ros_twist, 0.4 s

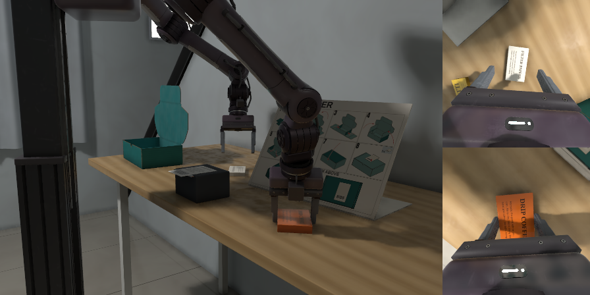R 474 -250 18, 10 33 -94, 96 -29 0, 74. L 450 283 80, -7 -34 -94, -98 20 0, 94. Base. Camera 174 -1094 329, 15 97 -17, 99 -16 0

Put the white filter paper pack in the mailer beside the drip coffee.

right_twist: {linear: {x: 0.000, y: 0.000, z: 0.000}, angular: {x: 0.00, y: 0.00, z: 0.00}}
right_gripper: {position: 0.071}
left_twist: {linear: {x: -0.013, y: -0.027, z: -0.111}, angular: {x: 0.01, y: 0.01, z: -0.11}}
left_gripper: {position: 0.077}
cmd_vel: {linear: {x: 0.000, y: 0.000}, angular: {z: 0.000}}
